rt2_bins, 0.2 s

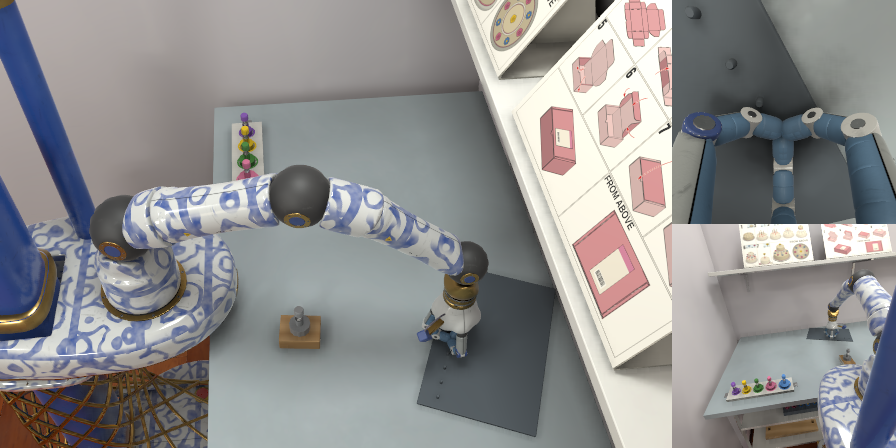R 640 -108 5, 1 -1 -100, -12 99 -1, 1, tips 0 -9 132, 6 2 131, -9 4 132. Base. Camera 337 -819 1220, 7 65 -76, 99 -10 0

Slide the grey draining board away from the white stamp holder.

0 128 129 128 128 128 128 255 128 128 128 129 128 129 128 128 128 128 128 128
